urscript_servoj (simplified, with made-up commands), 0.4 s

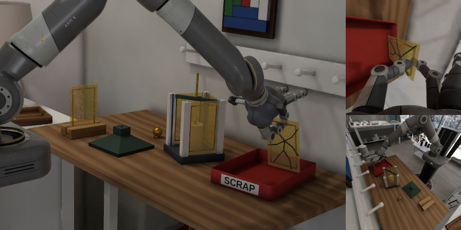R joints 23 39 -10 94 75 39 -118, 778 -259 135, 75 12 -65, 64 10 76, 0, tips 0 9 165, 30 124 157, 0 29 182, -30 125 157. Torso joints 754. Camera -472 -1190 561, 65 72 -25, 75 -66 4
servoj([0.4002, 0.6721, -0.1660, 1.6415, 1.3108, 0.6803, -2.0542])
rq_move(255)
set_thumb([0.000, 0.009, 0.165])
set_index([0.030, 0.124, 0.157])
set_middle([0.000, 0.029, 0.182])
set_ring([-0.030, 0.125, 0.157])
set_torso([0.754])

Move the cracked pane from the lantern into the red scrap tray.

servoj([0.4000, 0.6722, -0.1663, 1.6410, 1.3103, 0.6804, -2.0533])
rq_move(162)
set_thumb([0.000, -0.037, 0.175])
set_middle([0.000, 0.046, 0.178])
